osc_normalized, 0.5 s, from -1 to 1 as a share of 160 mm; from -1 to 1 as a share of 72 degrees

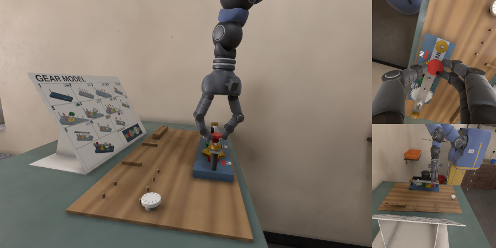R 466 -553 126, 1 0 -100, 99 17 1, 27, tips 0 -25 175, 15 26 177, -15 24 177. Base. Camera 543 -32 272, 3 -97 -24, -100 -4 6

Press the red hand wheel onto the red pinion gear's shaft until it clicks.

[-0.002, 0.002, -0.056, 0.000, 0.000, 0.000, 0.83, 0.000, 0.000, 0.000, 0.000, 0.000, 0.000, 0.000, 0.000, 0.000, 0.000, 0.000, 0.000]
